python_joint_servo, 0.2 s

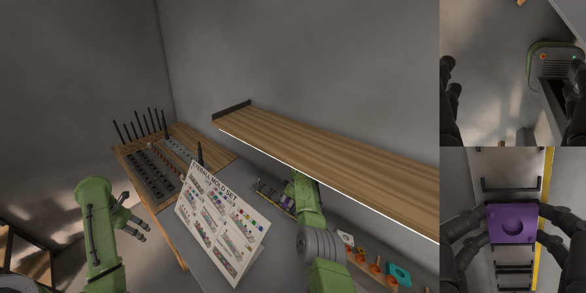R joints 12 23 44 31 138 121 -12, 613 -312 35, 0 -1 -100, -75 66 -1, 53, tips 18 -35 147, 18 34 146, -18 34 146, -18 -35 146. L joints 32 -39 96 61 75 -164 132, 369 380 137, 0 0 -100, 0 -100 0, 126, tips 18 74 147, 18 -74 147, -18 -74 147, -18 74 147. Torso joints 732. Base. Camera 121 7 744, 80 6 -59, 7 -100 0
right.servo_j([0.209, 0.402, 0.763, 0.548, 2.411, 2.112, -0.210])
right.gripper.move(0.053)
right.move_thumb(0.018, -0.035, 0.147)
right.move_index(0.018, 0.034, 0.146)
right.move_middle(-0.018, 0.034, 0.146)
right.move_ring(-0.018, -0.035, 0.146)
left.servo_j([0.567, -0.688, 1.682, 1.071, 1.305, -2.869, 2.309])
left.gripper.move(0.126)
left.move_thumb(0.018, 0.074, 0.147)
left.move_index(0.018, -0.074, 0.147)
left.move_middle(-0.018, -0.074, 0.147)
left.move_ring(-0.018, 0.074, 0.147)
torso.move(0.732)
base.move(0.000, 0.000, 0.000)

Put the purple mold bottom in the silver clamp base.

right.servo_j([0.210, 0.411, 0.749, 0.546, 2.418, 2.099, -0.203])
right.gripper.move(0.038)
right.move_thumb(0.018, -0.027, 0.145)
right.move_index(0.018, 0.023, 0.144)
right.move_middle(-0.018, 0.023, 0.144)
right.move_ring(-0.018, -0.022, 0.144)
left.servo_j([0.565, -0.686, 1.681, 1.069, 1.304, -2.869, 2.310])
